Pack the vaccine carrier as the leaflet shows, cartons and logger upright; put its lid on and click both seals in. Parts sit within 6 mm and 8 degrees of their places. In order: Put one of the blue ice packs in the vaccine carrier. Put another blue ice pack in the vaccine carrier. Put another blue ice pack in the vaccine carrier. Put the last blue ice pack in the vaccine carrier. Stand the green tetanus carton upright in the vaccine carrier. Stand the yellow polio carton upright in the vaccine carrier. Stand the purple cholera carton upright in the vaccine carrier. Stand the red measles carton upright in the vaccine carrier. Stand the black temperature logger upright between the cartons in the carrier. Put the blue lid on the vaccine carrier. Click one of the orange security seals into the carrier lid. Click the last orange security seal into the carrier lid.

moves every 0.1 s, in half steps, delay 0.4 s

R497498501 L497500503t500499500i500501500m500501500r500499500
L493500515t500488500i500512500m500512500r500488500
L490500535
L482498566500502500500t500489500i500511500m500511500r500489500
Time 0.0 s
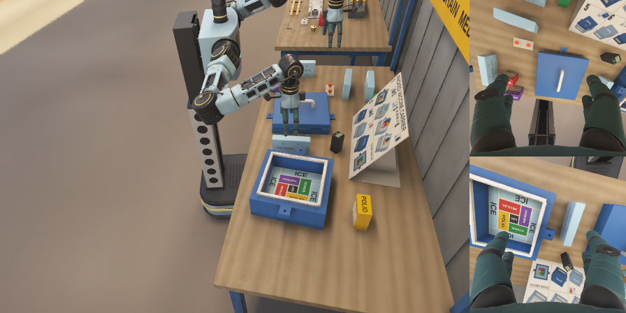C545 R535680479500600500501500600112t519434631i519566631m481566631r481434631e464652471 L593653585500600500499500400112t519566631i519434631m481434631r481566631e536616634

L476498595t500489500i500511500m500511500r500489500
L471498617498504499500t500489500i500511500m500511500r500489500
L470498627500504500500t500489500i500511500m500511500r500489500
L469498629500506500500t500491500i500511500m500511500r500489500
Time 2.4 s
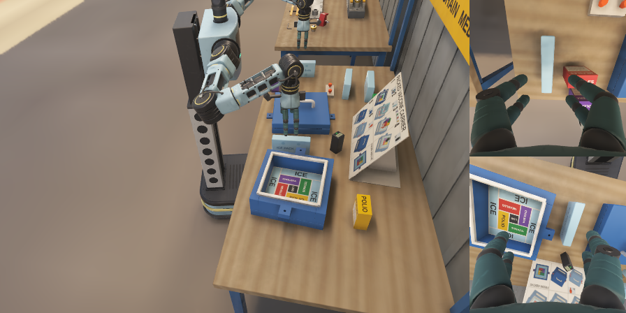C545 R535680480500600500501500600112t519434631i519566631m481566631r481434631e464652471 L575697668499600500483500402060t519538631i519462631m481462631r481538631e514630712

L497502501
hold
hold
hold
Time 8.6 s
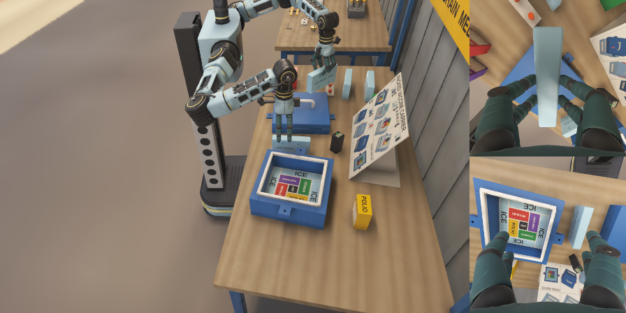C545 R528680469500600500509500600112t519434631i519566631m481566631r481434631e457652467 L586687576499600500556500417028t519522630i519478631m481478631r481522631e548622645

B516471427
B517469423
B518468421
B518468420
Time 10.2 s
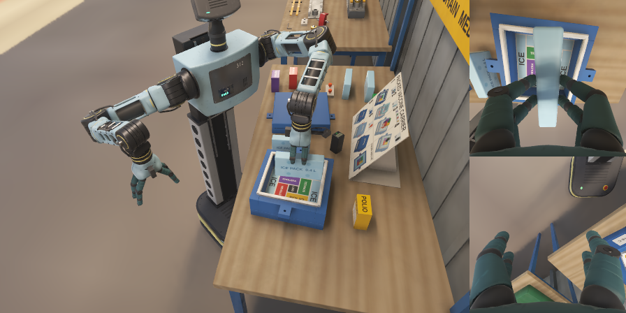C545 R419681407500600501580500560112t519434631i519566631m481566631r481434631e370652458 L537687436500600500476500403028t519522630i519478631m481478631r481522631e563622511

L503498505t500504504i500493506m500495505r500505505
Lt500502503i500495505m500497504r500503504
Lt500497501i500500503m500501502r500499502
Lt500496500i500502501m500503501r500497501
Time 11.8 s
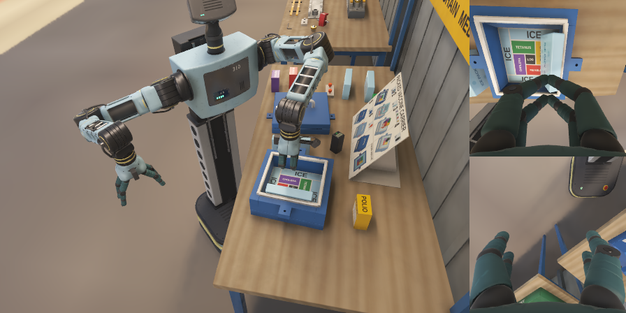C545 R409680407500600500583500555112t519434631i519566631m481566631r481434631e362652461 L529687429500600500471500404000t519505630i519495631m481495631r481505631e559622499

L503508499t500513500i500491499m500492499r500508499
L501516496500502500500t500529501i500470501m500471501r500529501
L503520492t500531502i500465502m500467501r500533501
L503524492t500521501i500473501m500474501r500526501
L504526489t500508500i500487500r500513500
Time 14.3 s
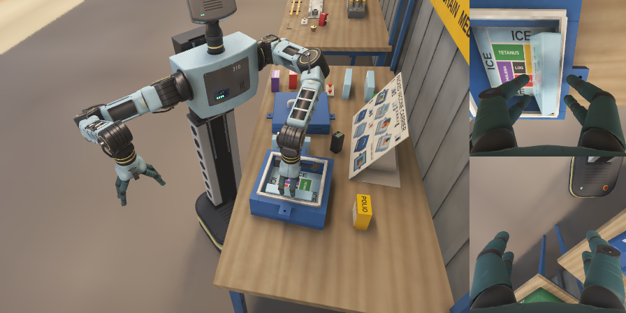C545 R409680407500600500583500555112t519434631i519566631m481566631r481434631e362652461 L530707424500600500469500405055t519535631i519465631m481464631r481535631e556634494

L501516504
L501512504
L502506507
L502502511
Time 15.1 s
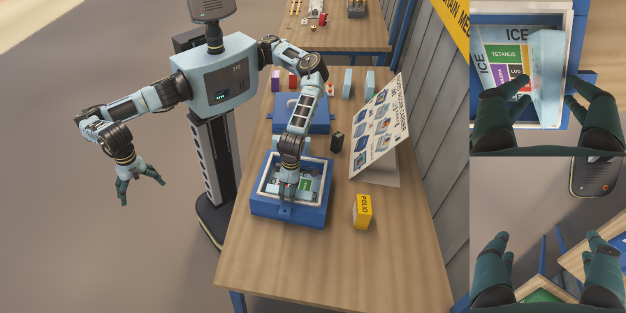C545 R409680407500600500583500555112t519434631i519566631m481566631r481434631e362652461 L530714424500600500469500405055t519535631i519465631m481464631r481535631e556637493

L506500519
L506500519
L504500518
L504498518
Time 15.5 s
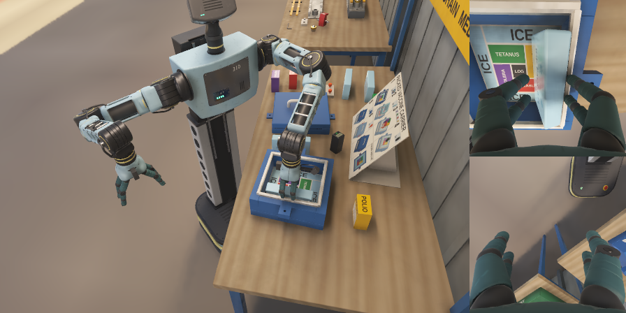C545 R409680407500600500583500555112t519434631i519566631m481566631r481434631e362652461 L531714426500600500469500405055t519535631i519465631m481464631r481535631e558636495

L505500516
L504500512
L503500510
hold
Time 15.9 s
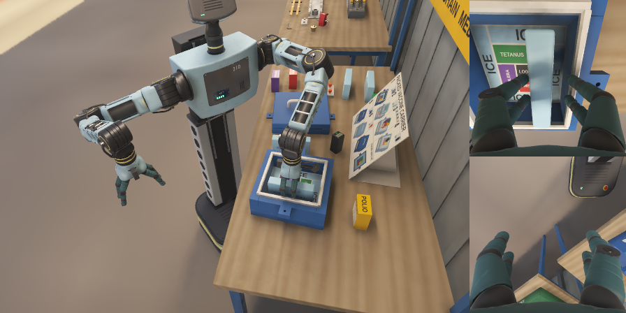C545 R410680407500600500583500555112t519434631i519566631m481566631r481434631e362652461 L531714430500600500469500405055t519535631i519464631m481464631r481535631e561635497

hold
hold
hold
Lt500495500i500505500m500505500r500495500
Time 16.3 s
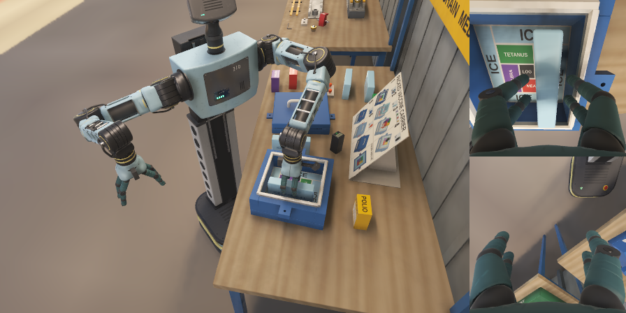C545 R409680407500600500583500555112t519434631i519566631m481566631r481434631e362652461 L532714431500600500469500405055t519535631i519464631m481464631r481535631e562634497

hold
Lt500495500i500505500m500505500r500495500
Lt500495500i500505500m500505500r500494500
Lt500495500i500506500m500506500r500494500
Lt500495500i500506500m500506500r500494500
Lt500495500i500506500m500506500r500494500
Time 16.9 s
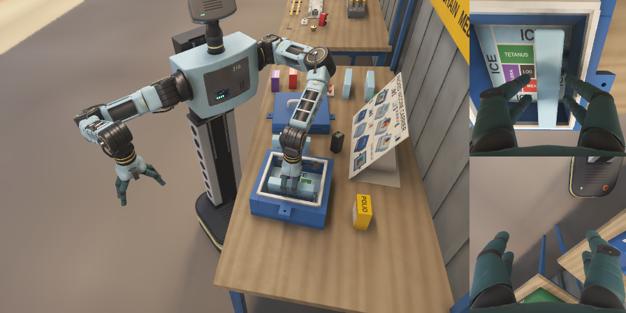C545 R409680407500600500583500555112t519434631i519566631m481566631r481434631e362652461 L532714431500600500469500405049t519532631i519467631m481467631r481532631e562634498

Lt500494500i500506500m500506500r500494500
Lt500494500i500506500m500506500r500494500
Lt500498499i500503499m500503499r500497499
Lt500493497i500512496m500512496r500488496
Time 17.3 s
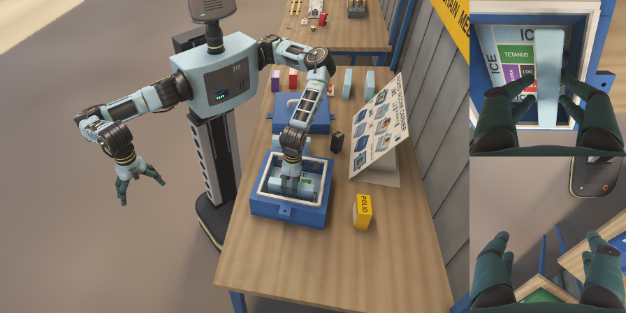C545 R409680407500600500583500555112t519434631i519566631m481566631r481434631e362652461 L532714431500600500469500405037t519526631i519473632m481473632r481526632e562634498

Lt500487495i500521492m500521492r500480492
Lt500484494i500524490m500524490r500475490
Lt500485495
Li500523491m500523491
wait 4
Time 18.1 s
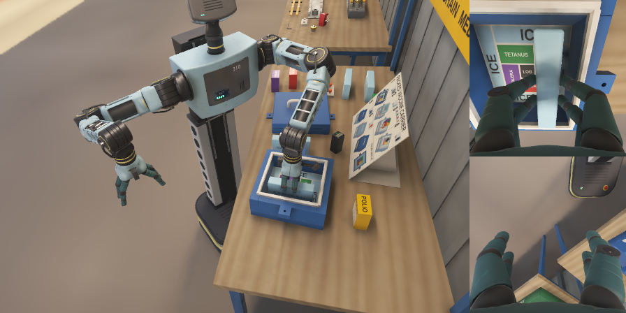C545 R409680407500600500583500555112t519434631i519566631m481566631r481434631e362652461 L532714431500600500469500405028t519522630i519478631m481478631r481522631e562635498

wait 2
L501492504
L501490503500498500500
L494488498
L486490491
L479492487
L477494482
L475494481
L477494482
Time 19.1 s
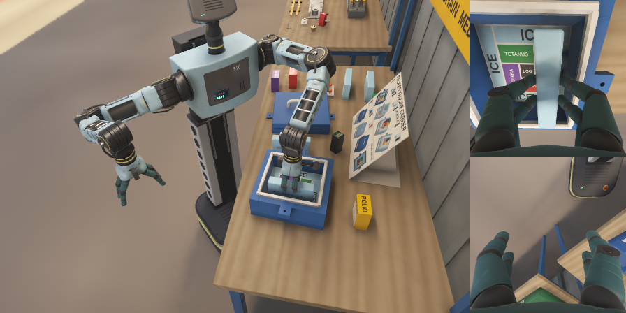C545 R410680407500600500583500555112t519434631i519566631m481566631r481434631e362652461 L531713431500600500470500405028t519522630i519478631m481478631r481522631e561634497

L481496487
L488498492
L492500497
L497502501
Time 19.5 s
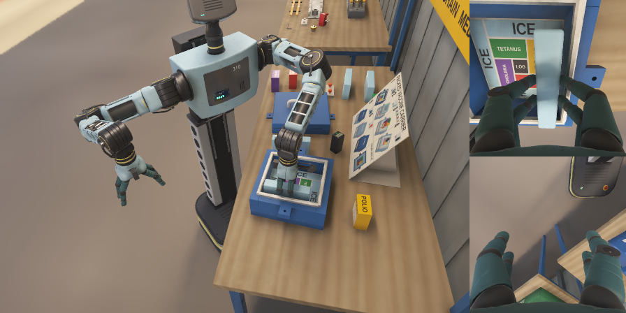C545 R409680407500600500583500555112t519434631i519566631m481566631r481434631e362652461 L528713427500600501470501405028t519522630i519478631m481478631r481522631e558635495

hold
hold
hold
hold
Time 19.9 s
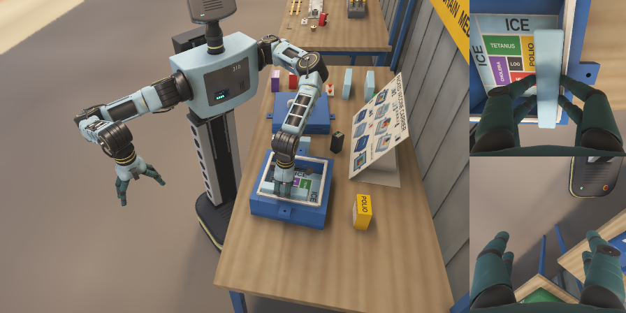C545 R410680407500600500583500555112t519434631i519566631m481566631r481434631e362652461 L525714425500600501470501405028t519522630i519478631m481478631r481522631e555636493

hold
L499498502t500493498i500512496m500512496r500488496
Lt500501500i500501500m500501500r500501500
L501496503t500502500i500498500m500498500r500502500
L501492504t500504500i500496500m500496500r500504500
L503476505t500510500i500489500m500490500r500511500
L506460515t500516500i500485500m500486500r500516500
L521448543498494499500t500511501i500489500m500489500r500512500
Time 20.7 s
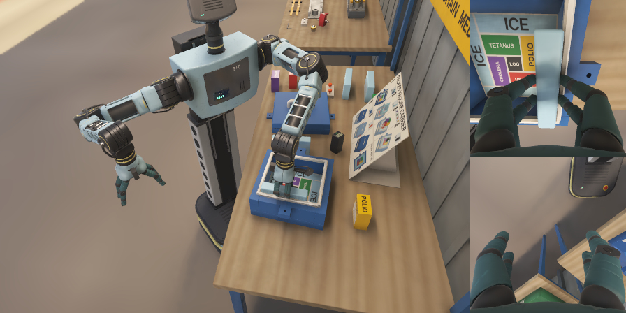C545 R410680407500600500583500555112t519434631i519566631m481566631r481434631e362652461 L525714425500600500470500405031t519524631i519477631m481476631r481523631e555637493

L538448574498490499500r500506500e562444553
L555458601500484500500e578440575
L564472617502480501500t500499500
L566484624502478501500
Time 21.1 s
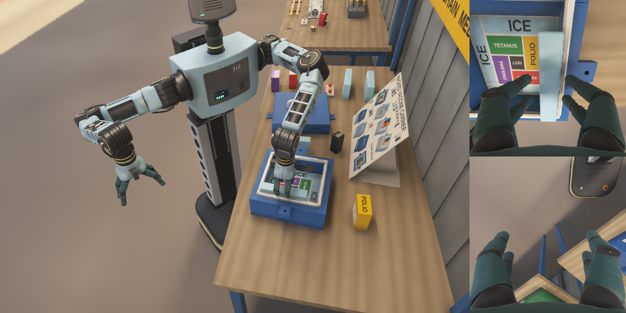C545 R409680407500600500583500555112t519434631i519566631m481566631r481434631e362652461 L526710426500600500470500405054t519536631i519466631m481466631r481535632e556635494

L564492627502476501500
L564496627502474501500
L566498628504472501500
L566500628504472501500
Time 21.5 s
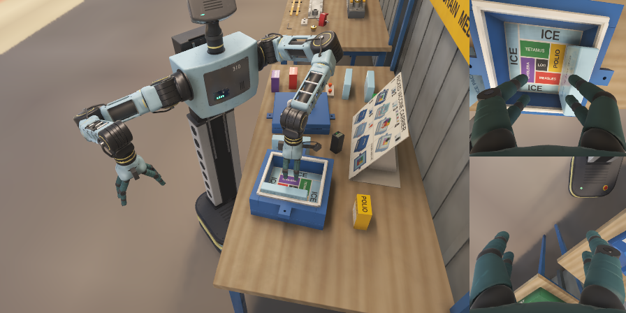C545 R410680407500600500583500555112t519434631i519566631m481566631r481434631e362652461 L535703443500600499479499402060t519538632i519463631m481462631r481538631e568625505

L567500626504472501500
L565502626502470501500e542532639
L564502627502468501500e535556653
L564502627503468499500e521572657
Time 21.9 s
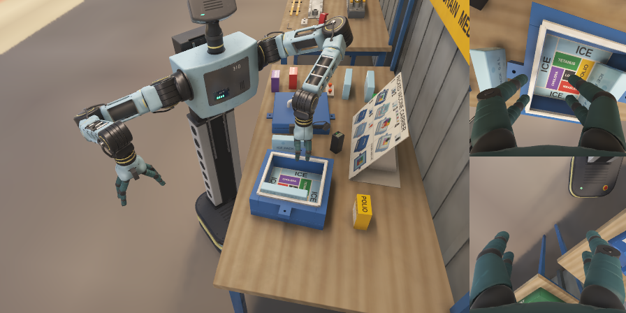C545 R409680407500600500583500555112t519434631i519566631m481566631r481434631e362652461 L547702464500600499495499400059t519538631i519462631m481462631r481538631e581621525

L566500628503468499500e500584661
L567500626504466499500
L567502626504466499500
L565502626503466499500
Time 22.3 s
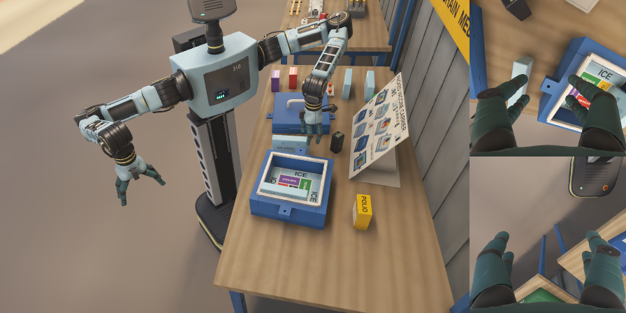C545 R410680407500600500583500555112t519434631i519566631m481566631r481434631e362652461 L558702485499600498512498401059t519538631i519462631m481462631r481538631e589626549

L564502627503466499500
L564502627503464499500
L564502627504464499500
L564502627504464499500
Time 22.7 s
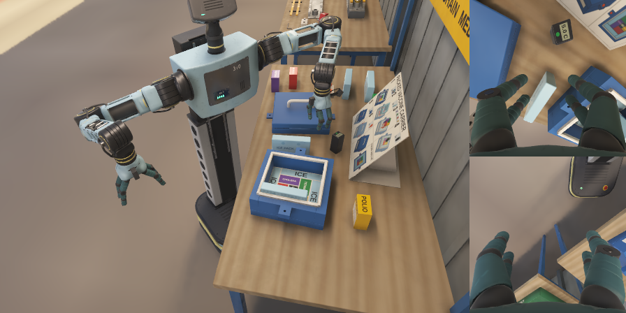C545 R410680407500600500583500555112t519434631i519566631m481566631r481434631e362652461 L570702506500600499532499405059t519538631i519462631m481462631r481538631e587641578

L564502627504466499500e401524574
L566502628504466499500e409502562
L566502628504466499500e419480553
L566500628503466499500e426478543
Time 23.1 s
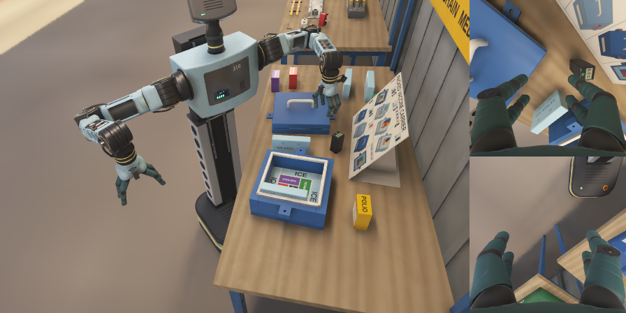C545 R410680407500600500583500555112t519434631i519566631m481566631r481434631e362652461 L583702530500600498553499415059t519538631i519462631m481462631r481538631e567658605

L566500628503466499500e438468534
L566500628503468499500
L566500628503468499500
L567500626503470499500
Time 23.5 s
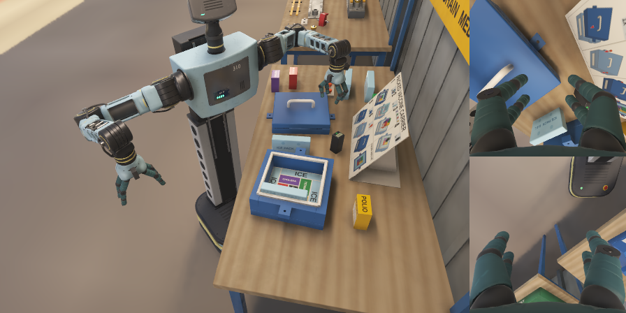C545 R410680407500600500583500555112t519434631i519566631m481566631r481434631e362652461 L593702548499600499567500426059t519538631i519462631m481462631r481538631e555659613

L567500626503470499500e485496506
L567500626503472499500e497498501
L565502626503472499500e507500498
L565502626503474499500e516496495
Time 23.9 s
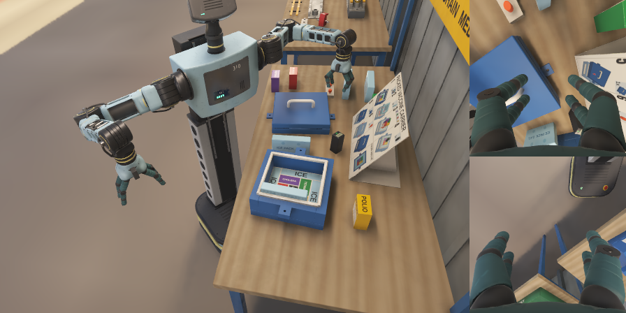C545 R410680407500600500583500555112t519434631i519566631m481566631r481434631e362652461 L606702572500600499581500442059t519538631i519462631m481462631r481538631e545654618

L565504626503474499500e526494492
L564508623503476499500e538492488
L562514616503480499500e539494484
L550522595503484499500
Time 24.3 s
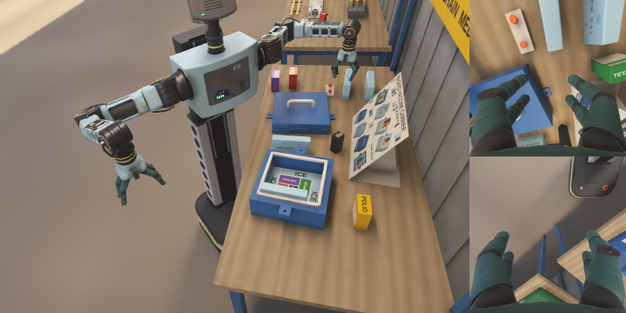C545 R410680407500600500583500555112t519434631i519566631m481566631r481434631e362652461 L617703594499600499590500456059t519538631i519462631m481462631r481538631e545654618

L536526569503488499500
L518520540
L508510520
hold
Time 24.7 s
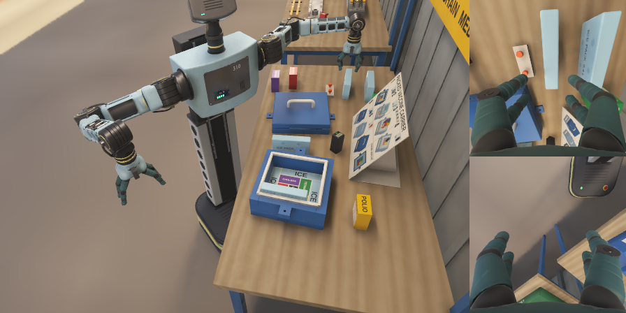C545 R410680407500600500583500555112t519434631i519566631m481566631r481434631e362652461 L627704611499600499594500466059t519538631i519462631m481462631r481538631e550653616

hold
hold
hold
hold
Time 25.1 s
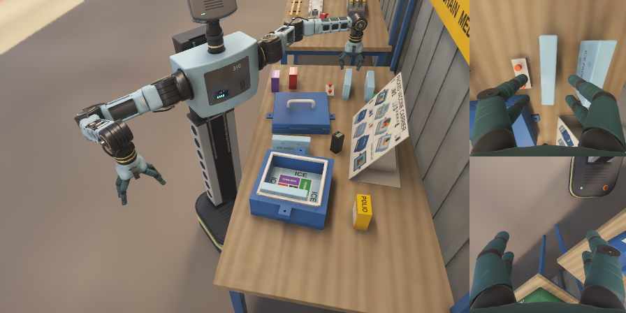C545 R410680407500600500583500555112t519434631i519566631m481566631r481434631e362652461 L631707618499600499595500470059t519538631i519462631m481462631r481538631e555653614

hold
L498500499
L497500497
hold
L499500497
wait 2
L499526497t500495500i500505500m500505500r500495500
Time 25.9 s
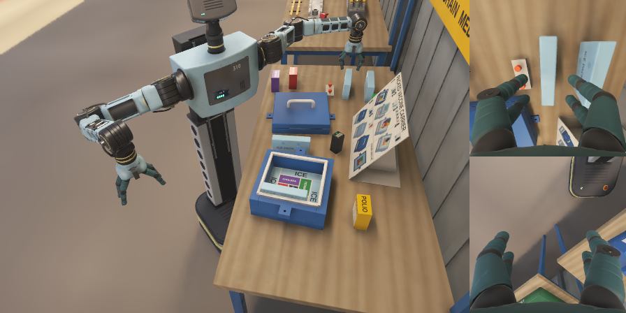C545 R410680407500600500583500555112t519434631i519566631m481566631r481434631e362652461 L631708618500600500595500470059t519538631i519462631m481462631r481538631e554653614

L497552495
L497568497t500495500i500505500m500505500
L498568499t500495500i500505500m500505500r500495500e499522496
L500554500t500495500i500505500m500505500r500495500
L500538500t500494500i500505500m500505500r500495500
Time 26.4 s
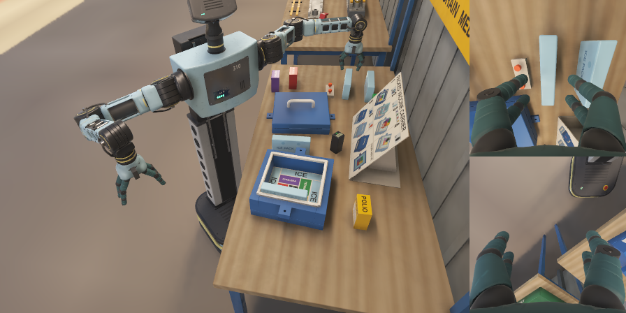C545 R410680407500600500583500555112t519434631i519566631m481566631r481434631e362652461 L630710618500600500595500470055t519536631i519464631m481464631r481536631e554653614

L498520499t500494500i500505500m500505500r500494500
L498508499t500494500i500506500m500506500r500494500
Lt500494500i500506500m500506500r500494500
Lt500497500i500506500m500506500r500494500
